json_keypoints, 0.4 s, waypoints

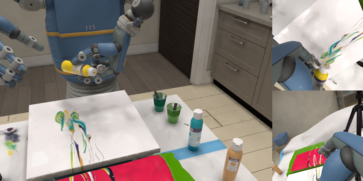R 768 -297 1127, 20 74 -65, 96 -29 -4, 154, tips 26 -17 196, 37 167 199, 7 168 200, -22 168 194. L 691 -138 1033, -9 -97 -22, 4 -23 97, 35, tips 27 -43 198, 42 -102 200, 11 -105 200, -18 -68 92. Camera 1578 -224 1428, -83 28 -49, 32 95 0
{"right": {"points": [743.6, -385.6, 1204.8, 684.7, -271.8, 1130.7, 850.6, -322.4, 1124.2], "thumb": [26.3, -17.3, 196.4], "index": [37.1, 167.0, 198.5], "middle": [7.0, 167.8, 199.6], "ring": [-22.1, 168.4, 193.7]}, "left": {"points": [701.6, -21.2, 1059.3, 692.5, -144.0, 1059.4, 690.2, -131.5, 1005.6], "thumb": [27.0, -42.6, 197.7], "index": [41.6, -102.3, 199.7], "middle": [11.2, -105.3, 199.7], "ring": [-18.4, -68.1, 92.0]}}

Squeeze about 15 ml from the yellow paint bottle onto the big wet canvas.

{"right": {"points": [743.8, -385.4, 1204.9, 684.8, -271.6, 1130.7, 850.8, -322.2, 1124.3]}, "left": {"points": [695.3, -22.4, 1011.1, 695.8, -143.6, 1021.7, 680.4, -140.1, 984.1], "thumb": [27.7, -48.5, 196.6], "index": [41.2, -99.7, 199.1], "middle": [11.1, -102.2, 198.7], "ring": [-18.3, -68.1, 92.1]}}
